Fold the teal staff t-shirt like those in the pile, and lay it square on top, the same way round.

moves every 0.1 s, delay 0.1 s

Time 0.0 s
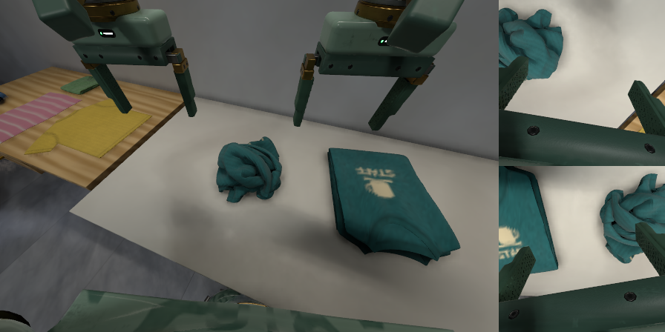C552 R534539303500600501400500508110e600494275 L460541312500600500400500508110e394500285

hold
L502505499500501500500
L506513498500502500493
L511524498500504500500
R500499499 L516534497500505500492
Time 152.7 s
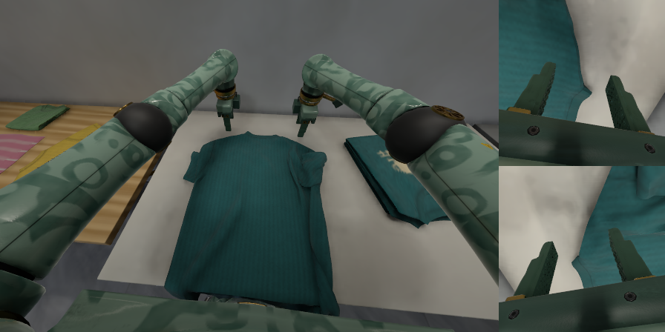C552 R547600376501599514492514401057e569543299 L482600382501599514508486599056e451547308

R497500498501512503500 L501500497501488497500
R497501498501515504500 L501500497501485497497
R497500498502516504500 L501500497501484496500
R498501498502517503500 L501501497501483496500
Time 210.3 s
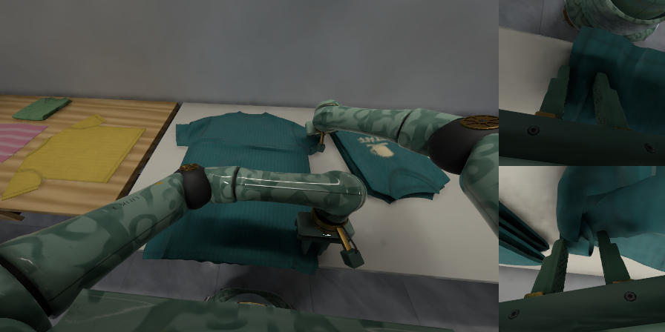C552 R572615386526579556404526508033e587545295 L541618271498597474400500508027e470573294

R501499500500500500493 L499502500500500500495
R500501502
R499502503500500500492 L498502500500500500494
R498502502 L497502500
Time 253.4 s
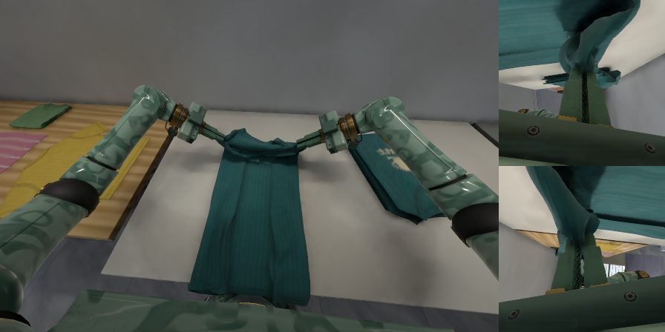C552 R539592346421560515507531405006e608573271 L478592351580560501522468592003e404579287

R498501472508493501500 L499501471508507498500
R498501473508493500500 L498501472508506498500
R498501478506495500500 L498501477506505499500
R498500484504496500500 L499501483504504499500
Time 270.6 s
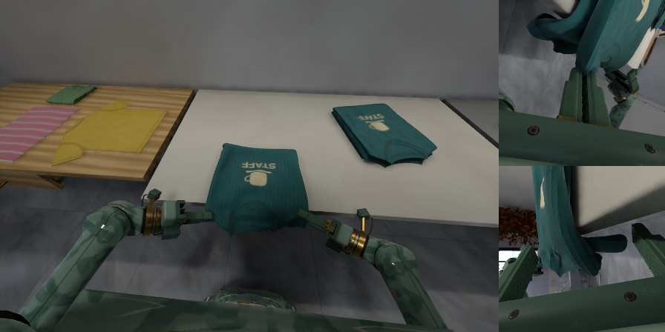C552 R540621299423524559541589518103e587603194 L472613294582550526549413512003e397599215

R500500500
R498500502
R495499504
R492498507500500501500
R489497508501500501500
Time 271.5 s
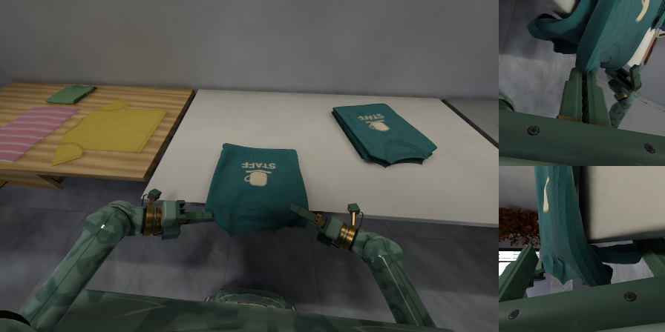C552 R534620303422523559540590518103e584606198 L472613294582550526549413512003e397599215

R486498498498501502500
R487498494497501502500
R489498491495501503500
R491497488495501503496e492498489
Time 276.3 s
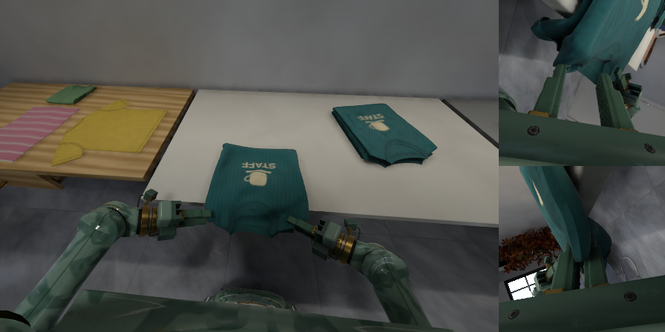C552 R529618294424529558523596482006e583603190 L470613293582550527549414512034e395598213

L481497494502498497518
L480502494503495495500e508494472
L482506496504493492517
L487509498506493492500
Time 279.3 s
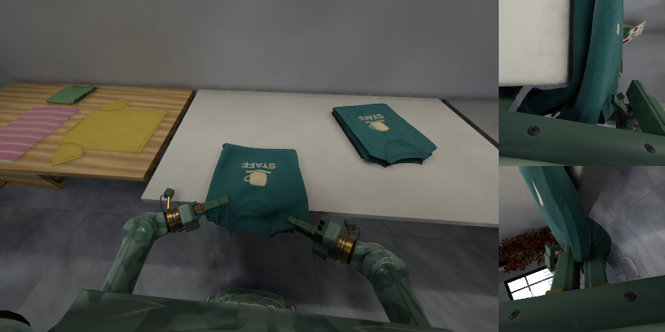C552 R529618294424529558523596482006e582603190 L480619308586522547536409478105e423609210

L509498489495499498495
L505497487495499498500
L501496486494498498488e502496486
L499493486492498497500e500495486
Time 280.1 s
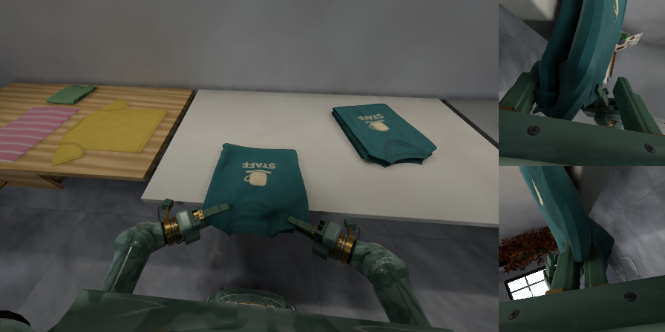C552 R529618294424529558523596482006e583603191 L482615299585526546529404501062e424606202

L497492500493498499500
L499495500496499499500
hold
hold
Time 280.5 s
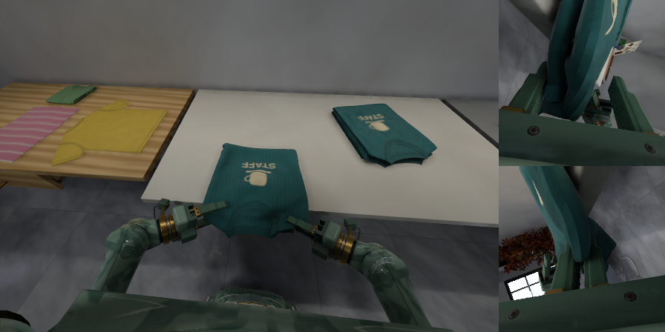C552 R529618294424529558523596482006e583603190 L480612298584529546527404511062e421606203

L500500500
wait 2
L499502502499499500490
L499504503498499499478
L499505503
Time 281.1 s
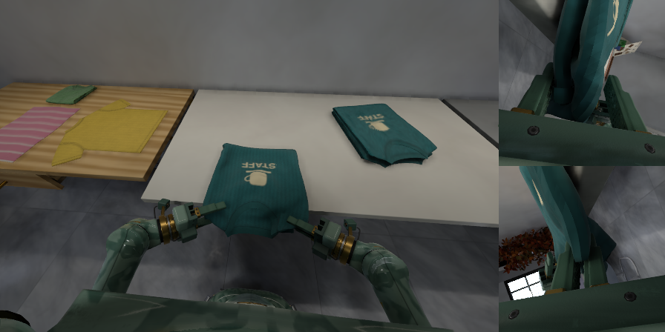C552 R529618294424529558523596482006e583603190 L480613299584529546527404512040e421606203

L498505502498500499488
L498505501
L498505499500500500490
L498505499
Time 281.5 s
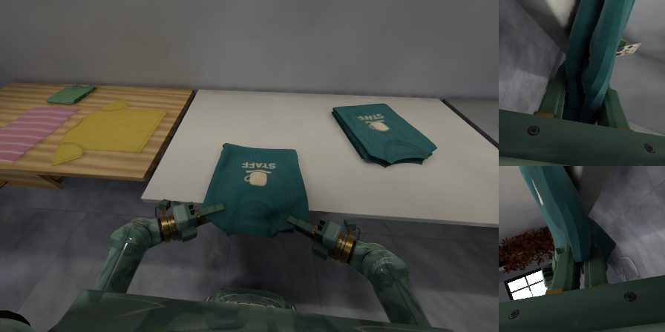C552 R529618294424529558523596482006e583603190 L480615300584529545526404514018e421606204

L498504499500500500495e504500497
L499503499e504501498
L500502499500500500493
L499503499500500500493
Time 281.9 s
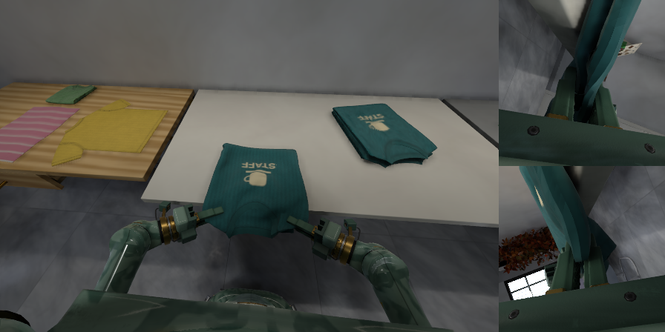C552 R529618294424529558523596482006e582603190 L479617299584529546526404514009e422606203

L498503499500500500495
L498502499500500500495
hold
hold
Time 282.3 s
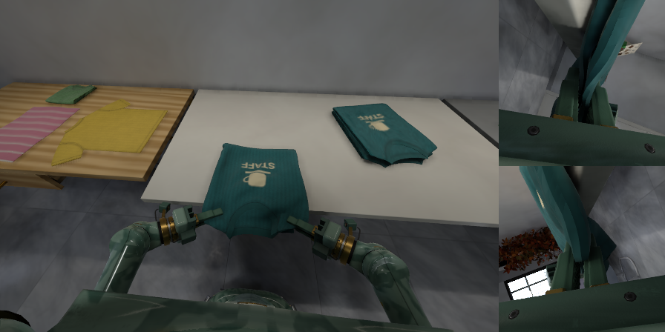C552 R529618294424529558523596482006e583603190 L478618299584529546526404513008e421606202

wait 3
L500500500
hold
R500495501499500500500 L500495502498499500500
R500488504496500500500 L501488504496499500500
R501480508493500500500e510503516 L501480507493500501500
R502474511491500500500e514504525 L501473511491500501500
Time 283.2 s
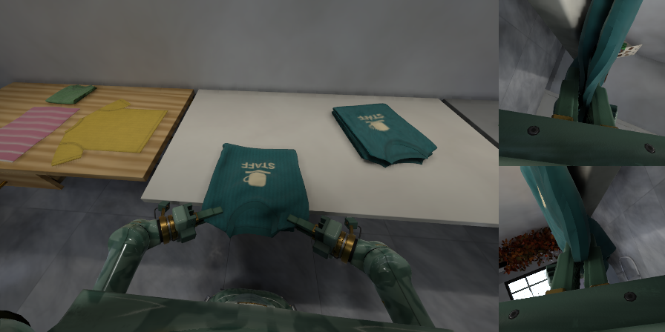C552 R529615295424531557523595480006e584603192 L479615300584530545526405516008e420606204

R502471514490500501500e519504532 L501471514489500501500
R501471515489500501500e521503539 L501470516489500501500
R501472516489500501500e521500543 L501471517490500500500
R502472517490500501500e522497545 L501471517490499500500
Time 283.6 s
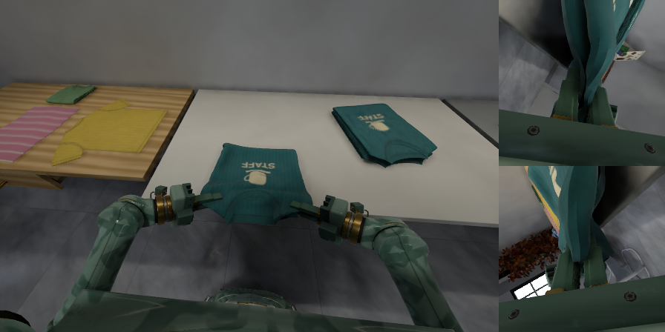C552 R529604300424538552522591466006e591605205 L479604305583538540527409530008e412608219

R502472518490500501500e521493547 L501472518490499501500
R502472519490500500500e520490548 L501472519490500501500
R502473519491500500500 L500473520490500500500
R502474519491500501500 L500473520491499500500
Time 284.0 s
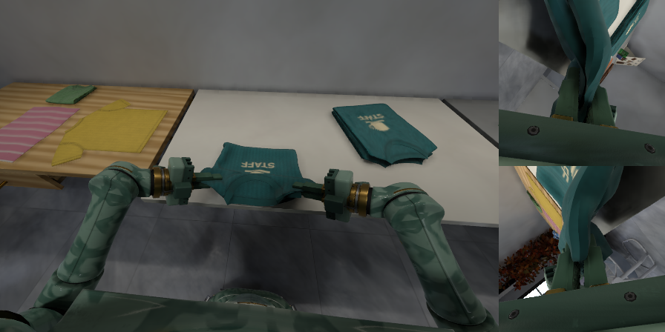C552 R530592308423544546521585453006e600602226 L480592313583544534528414543008e405605240

R502474520491500501500 L501473520491499500500
R502474521491500501500 L501473520491500501500
R502474521492500501500 L501474521492500501500e497478542
R502475521493500500500 L501474522493500500500e501480537
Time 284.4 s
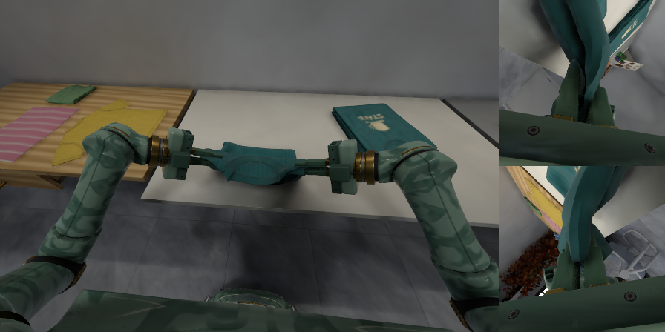C552 R531580317423549539520578441006e606594245 L481580322583549527529421555008e399596261

R503475522494500500500 L502474522494500500500e502479535
R503475523495500501500 L501475522494499500500e502477532
R502475523495500501500 L501475522494499500500e504476530
R502476522495500500500 L501475522494500500500
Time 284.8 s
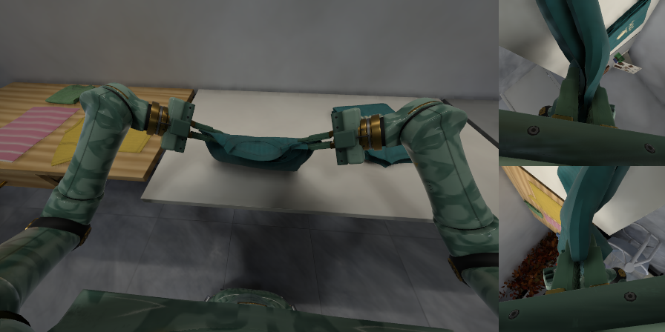C552 R532569326422552534520572434006e607584260 L481569331582552522530427562008e400587276

R502476522495500500500 L501475523495500500500
R502475522495501500500 L502475523495499500500
R502474522496501500500 L502475522496499501500
R502474522497500500500 L501474521497499500500
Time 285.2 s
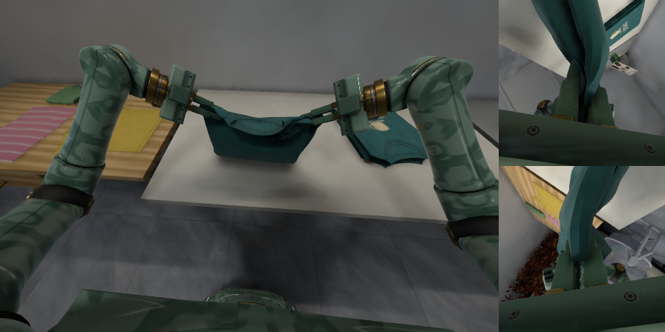C552 R532559336422555530520567428006e606574272 L482559341582554517530433568008e403576288

R502474522498500501500 L501473521498500500500
R501474521e488480520 L501473521498500500500
R502474521499501500500e488479519 L501473521
R502473521 L501473521499499500500
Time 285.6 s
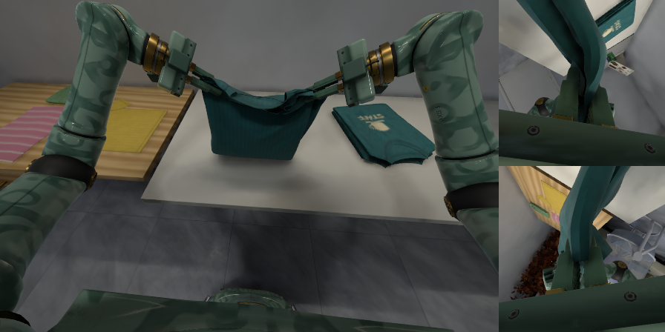C552 R533548346421555528519564426006e602564281 L483548351582555515531436570008e407565297

R502473521499500500500 L501473521499499500500
R502473521 L502474521
R501478518 L501478517
R501484513 L501483512
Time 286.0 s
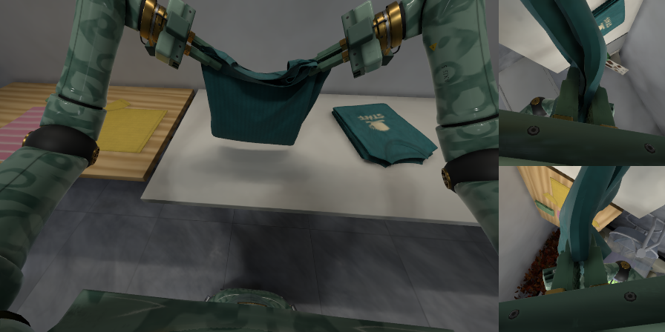C552 R534536355421556526519563425006e597553289 L484537360582556514531437571008e413553303

R501490507 L500490507
hold
hold
hold
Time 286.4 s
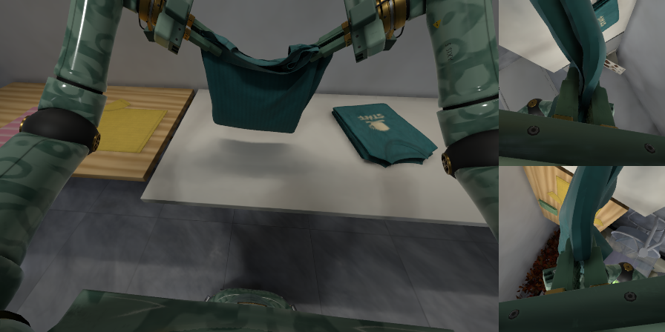C552 R534532359421556526519563425006e594548291 L484532364582556515530437571008e416548305

hold
R500499499500501500500
hold
hold
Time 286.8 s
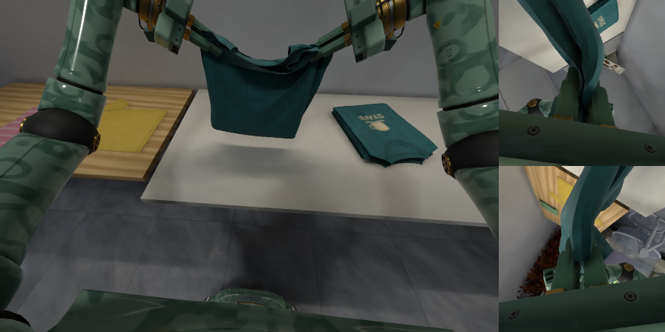C552 R534532359421556527519563425006e594548291 L484532364582556515530437571008e416548305

hold
hold
hold
hold
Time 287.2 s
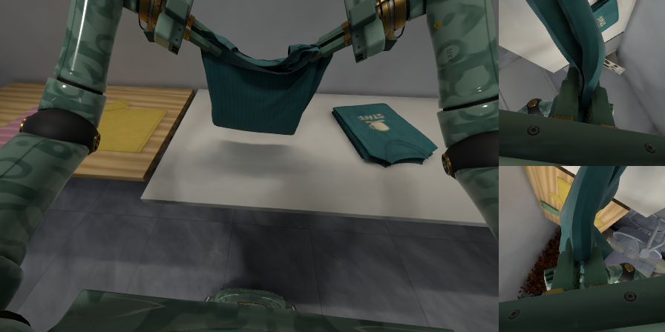C552 R534532359422556527518563425006e594548291 L484532364582556515530437571008e416548305

hold
hold
hold
hold
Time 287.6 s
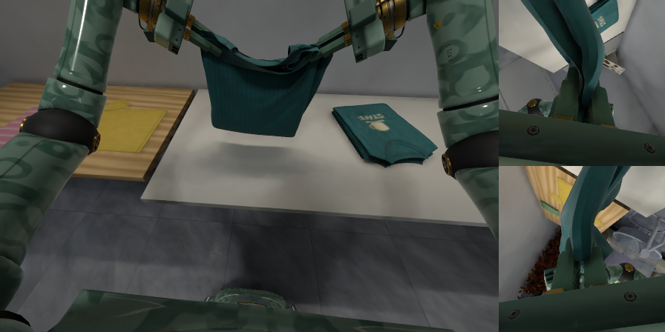C552 R534532359422556527518563425006e594548291 L484532364582556515530437571008e416548305

hold
B500496501
B502490502
B504484503
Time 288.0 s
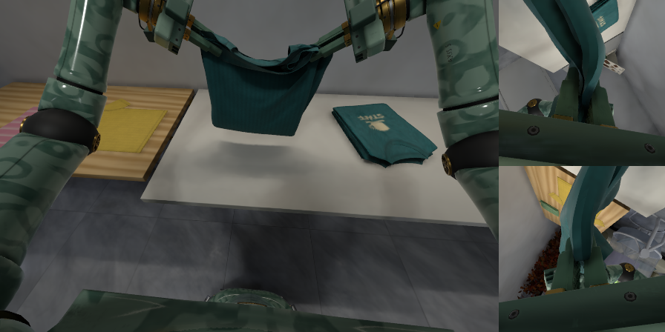C552 R534532359422556527519563425006e595548291 L484532364582556515530436571008e416548305

B505477505
B506471506
B507465507
B509460508
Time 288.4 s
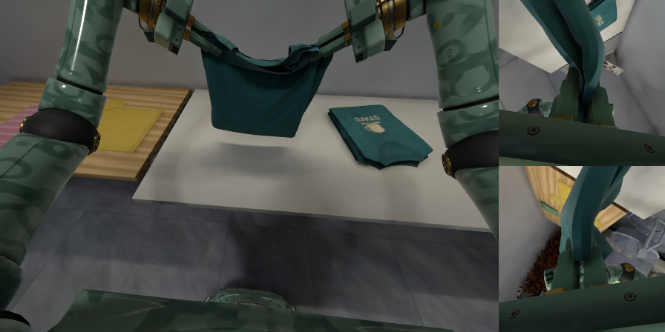C552 R534532359422556527519563425006e595548291 L484532364582556515530437571008e416548305

B510454510
B511449511
B512445512
B513440512
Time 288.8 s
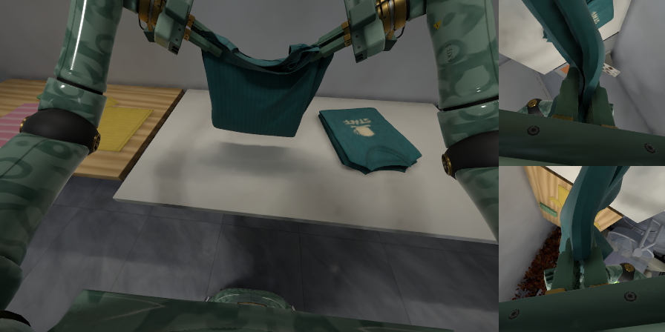C552 R534532359422556527518563425006e594548291 L484532364582556515530437571008e416548305

B514437513
B515434514
B515432514
B515431514
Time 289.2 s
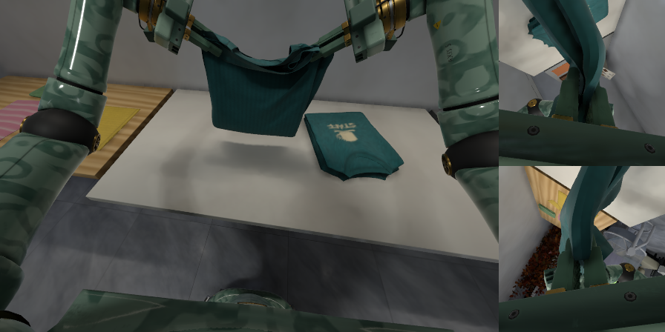C552 R534532359422556527518563425006e594548291 L484532364582556515530437571008e416548305

B516430515
B516429515
B516429515
B516430515
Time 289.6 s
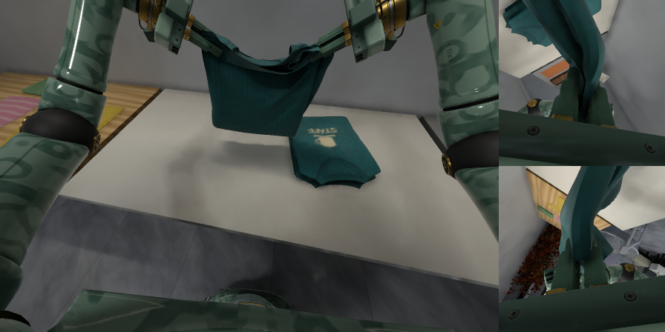C552 R534532359422556527518563425006e594548291 L484532364582556515530437571008e416548305

B515431514
B514433514
B514436513
B514439513
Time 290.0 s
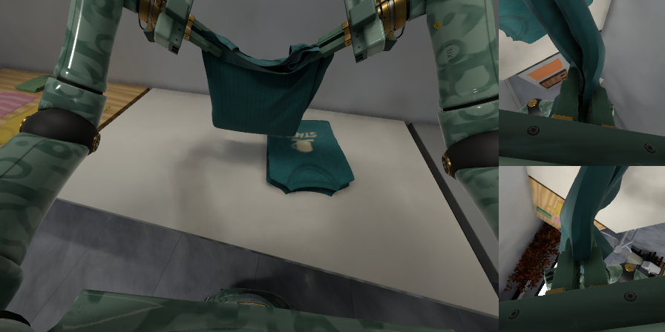C552 R534532359421556527518563425006e594548291 L484532364582556515530437571008e415548305

B513443512
B512447511
B510452510
B509457509
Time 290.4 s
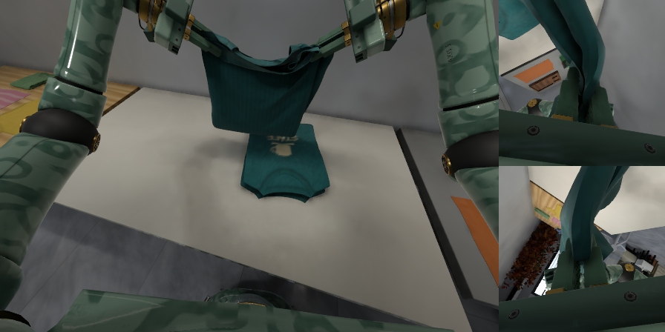C552 R534532359421556527518563425006e594548291 L484532364582556515530437571008e415548305

B508462508
B507468507
B506475505
B504481504
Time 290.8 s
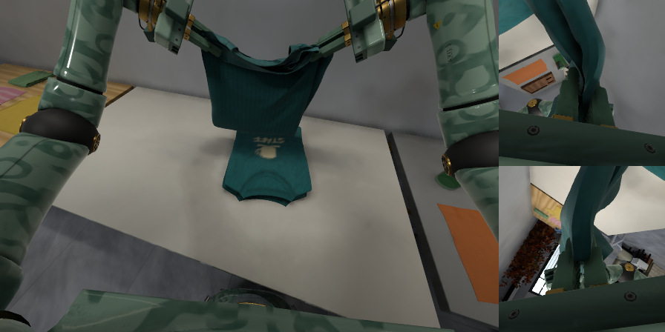C552 R534532359421556527518563425006e594548291 L484532364582556515530437571008e415548305

B502487503
B501493501
hold
hold
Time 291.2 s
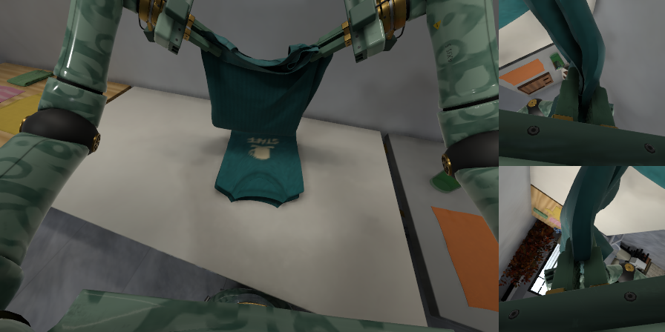C552 R534532359421556527518563425006e594548291 L484532364582556515530437571008e415548305

hold
hold
hold
hold
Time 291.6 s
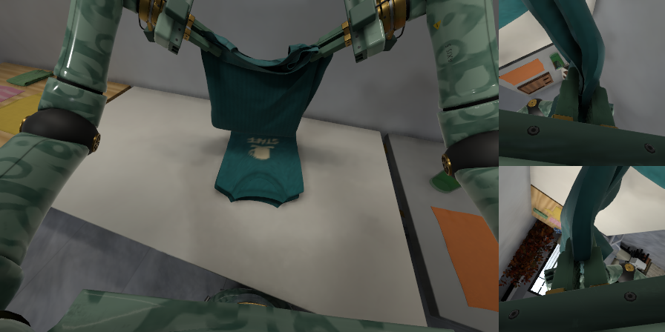C552 R534532359422556527518563425006e594548291 L484532364582556515530437571008e416548305

hold
hold
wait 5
R502499503501500500500 L502499503
R504499507 L504500507501500500500
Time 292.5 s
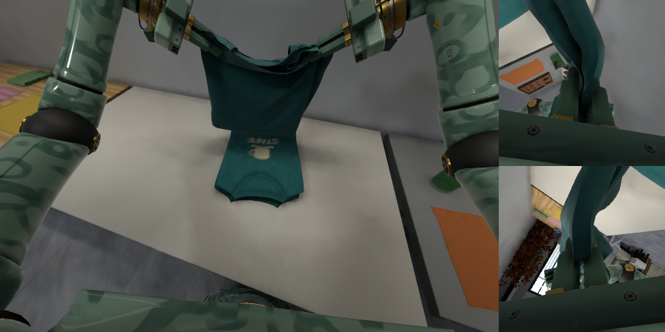C552 R534532359422556527518563425006e594548291 L484532364582556515530437571008e416548305

R506500511502500500500 L506500513502500500500
R507501514503501499500 L507500516503500500500
R508502516504501499500 L507501517503500500500
R507502516503501499500 L507502517503500499500
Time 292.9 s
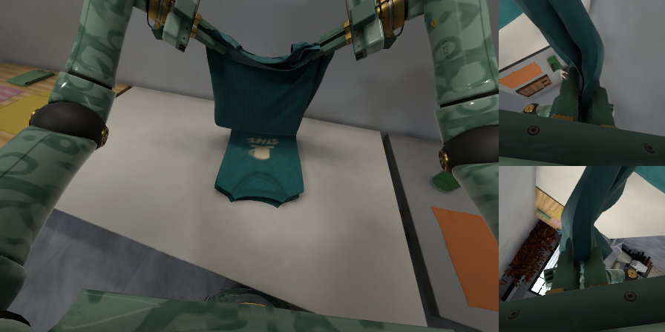C552 R537532365422555530518565427006e592547292 L487532370582555516531434569008e420546307

R507502517503501499500 L507502518503500499500
R508503517504501500500 L507502518503500500500
R508503517504501500500 L507503518504500500500
R508504517504501499500 L507503518505499500500
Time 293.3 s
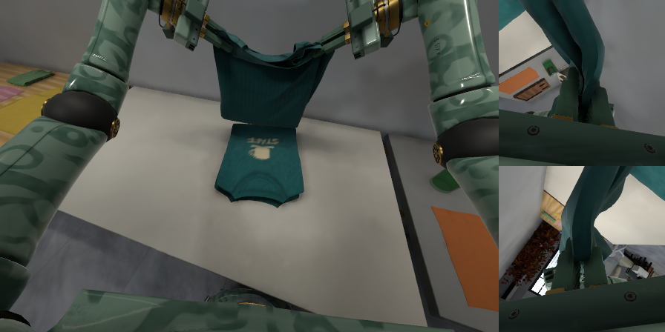C552 R540534373422554533518569430006e589545294 L490534378582554517531431566008e427542309

R506505517505500499500 L507505518505499499500
R506507516505500499500 L506506517504499499500
R505510513504500500500 L505510513504499500500
R503513508504501500500 L503514508504499500500
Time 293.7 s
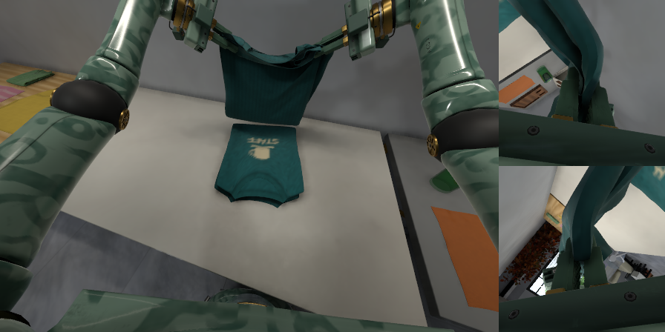C552 R543537380423552536519573434006e585542296 L493537386583552521531427562008e434538310

R501517502 L501516502
R500517497 L499517497
R499514490499500500500 L498514491
R498510484 L498511485499500500500
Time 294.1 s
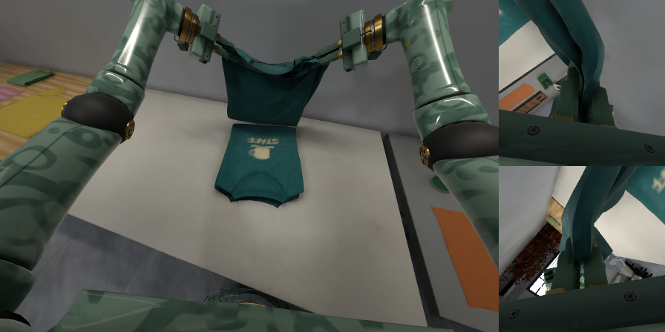C552 R543544381423552538518575436006e586547295 L493544387583552523530426560008e433543309

R497510481499500500500 L497509481
R498510481498500500500 L497510481498501500500
R497511482 L497511482
R497511483498499500500 L498511483498501500500
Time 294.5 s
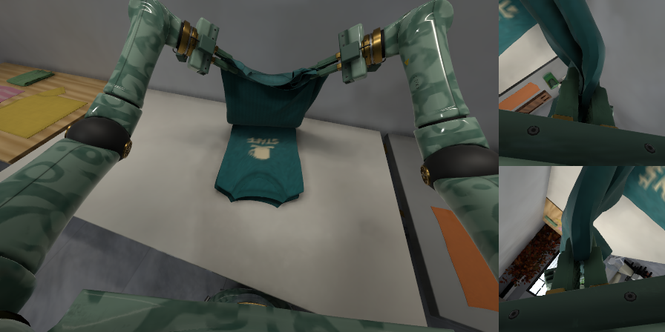C552 R542549374423552537518573434006e591556291 L492549379582552522530427561008e428554307

R498511483 L498510483498500500500
R498511482498499501500 L497511483498500500500
R497511483 L498512483
R497511484499500500500 L498512484
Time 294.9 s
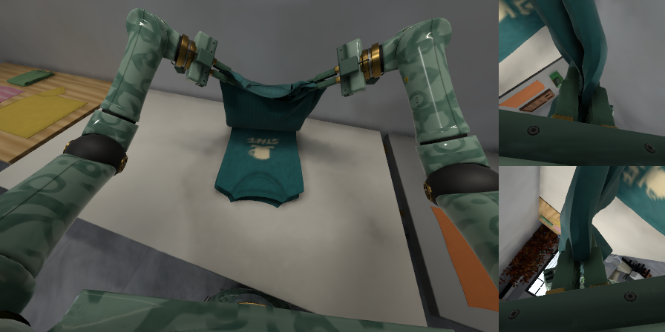C552 R541554366423553536518572433006e595563287 L491554372582553520531428563008e422561304

R497512484 L497512484
R498513484 L497512484499500500500
R498513484499499500500 L498512484
R498512485 L498512485
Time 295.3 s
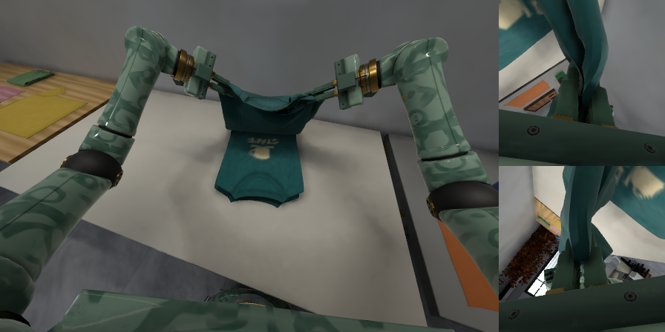C552 R540560360423553535518571432006e598569282 L490560366582553520530429563008e418568300

R498510488 L498510488499501500500
R498507491 L498507492
R499504495 L499504496
R500501498
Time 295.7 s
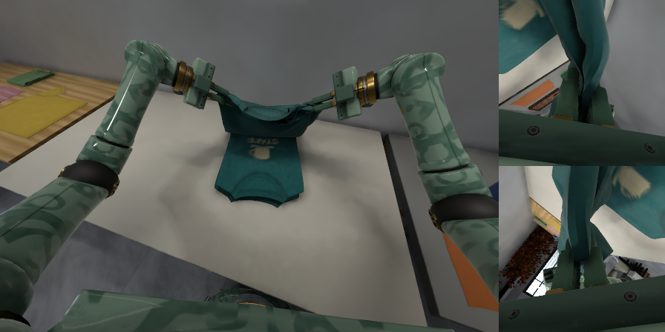C552 R539564356423553535518571432006e600573278 L489564361582553519531429564008e415573296

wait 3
R500499499
hold
R500499498 L499499497
R500499495 L499499495
R499499491 L499499492
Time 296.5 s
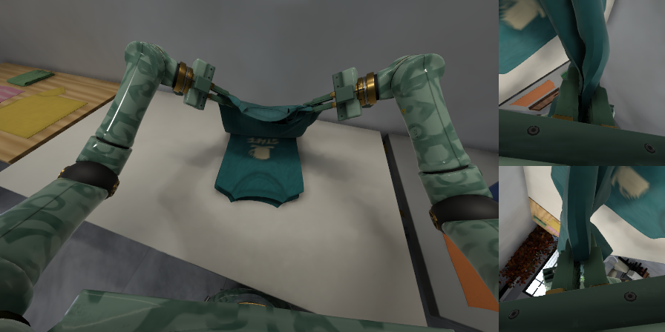C552 R539564355423553534518571432006e600573277 L489564361582553519531430564008e414573296

R498499488501500500500 L499499488501500500500
R498499486 L498499486
R498499486501500500500 L498499486501500499500
R498500486 L498500486501500499500
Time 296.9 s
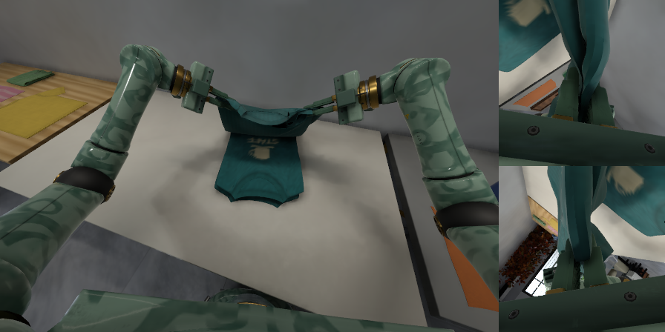C552 R539564351423553535518571432006e603575274 L489564357582553520531429563008e412575294

R497500486501500500500 L498500486501500500500
R498500488 L498500487501500500500
R498500490501499500500 L498500490
R499501494 L499500494
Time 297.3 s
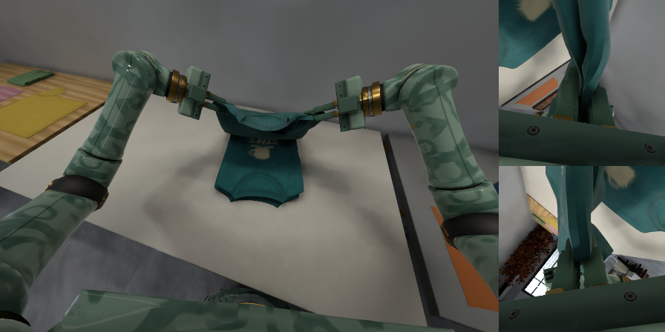C552 R538564345423553536518572433006e605577271 L488565351582553521530428562008e408577290

L499500497
R500499499
hold
hold
